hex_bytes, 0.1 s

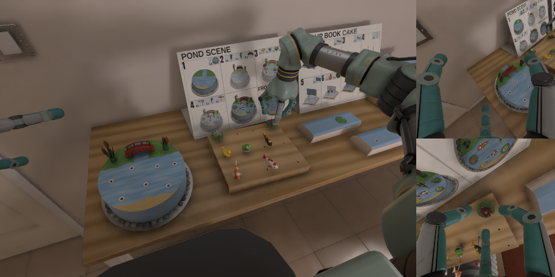R 233 464 556, 0 100 0, 75 0 -66, 56, tips 0 -36 146, 31 18 146, -31 18 146. L -336 244 273, 19 46 86, 96 -28 -6, 142, tips 0 82 147, 71 -41 147, -71 -41 147. Base. Head -19 46. Camera 551, 0 72 69, 100 0 0

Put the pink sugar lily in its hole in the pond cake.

7F87FB8758008008009AE800800800800800800800800800800800800800800800000800800800800800800800800800800800800800800
